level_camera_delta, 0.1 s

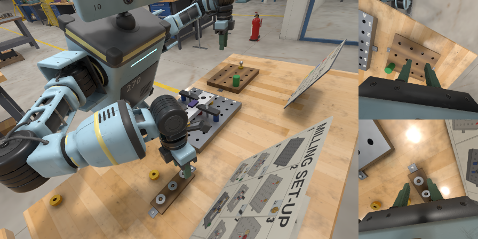R -59 457 306, 1 100 0, 55 0 -83, 44. L 170 340 906, -1 100 1, 49 0 87, 34. Base. Camera 508, -10 65 75, 99 15 0

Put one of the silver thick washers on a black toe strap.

R501508499 L500500500 B500500500
